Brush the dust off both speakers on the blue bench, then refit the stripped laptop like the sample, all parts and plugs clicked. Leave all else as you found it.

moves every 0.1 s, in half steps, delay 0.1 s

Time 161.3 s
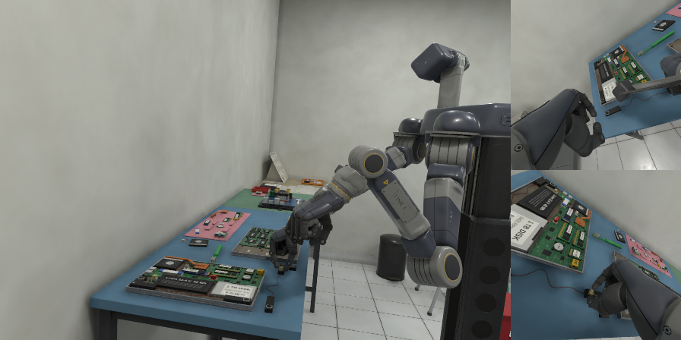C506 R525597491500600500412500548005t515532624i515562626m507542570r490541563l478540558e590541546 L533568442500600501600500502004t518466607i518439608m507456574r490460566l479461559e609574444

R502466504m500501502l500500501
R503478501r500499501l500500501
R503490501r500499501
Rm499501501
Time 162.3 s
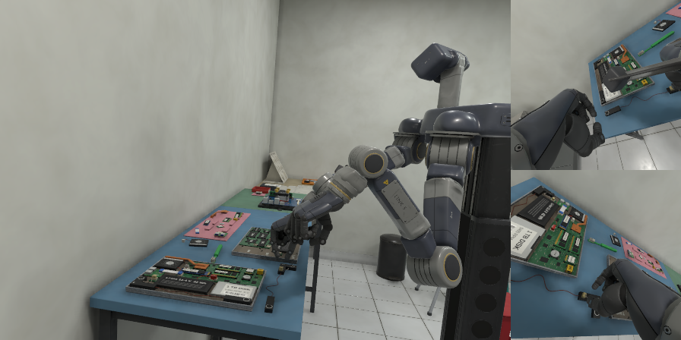C506 R525591491500600500412500548006t515532624i515561626m506544574r490540566l478539560e589539547 L533568442500600501600500502004t518466607i518439608m507456574r490460566l479461559e609574444

R532486603e483550614 L447578506499514498500e506508512
R535484614500498500500e494546617 L443586507500514500500t500503499e503504510
R539484617e507544615 L444586504498514501500t500501499
R541484616502498499500e517540608 L452578502498512501500
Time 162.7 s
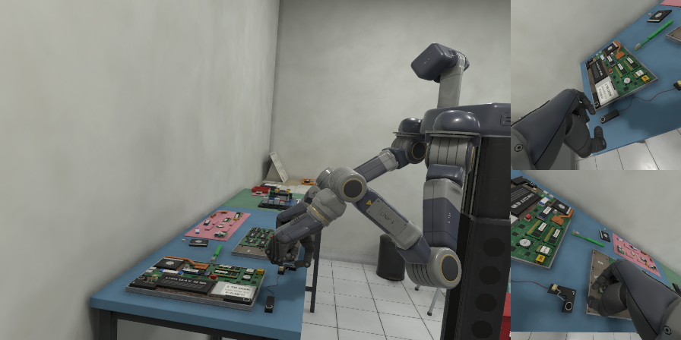C506 R531587511499600500412499547006t515532624i515561626m506544574r490540566l478539560e585549570 L522584442501600501600499493014t517474607i517433608m507456574r490460566l479461559e610576447

R541482616501496497500e525534604 L469552500499508503500
R539482617e534530599 L487526500
R539482617500498500500e543528595
R539484617e550526591 L501500502
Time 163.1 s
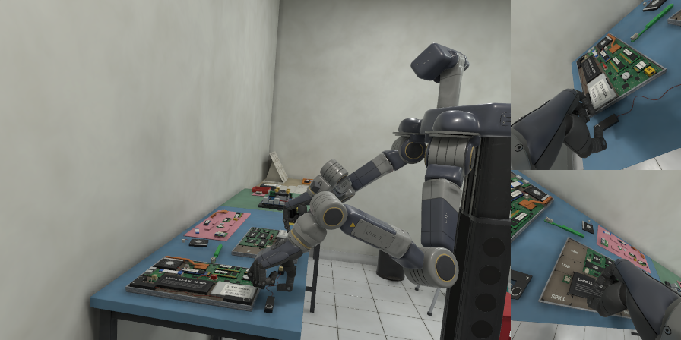C506 R538584536499600500411500545006t515532624i515561626m506544574r490540566l478539560e591558593 L514596442501600500599499486014t517474606i517433608m507456574r490460566l479461559e609577448

R539484617502498499500
R538482615
R537482613501498497500e569514575
R537484613501496497500e576510571
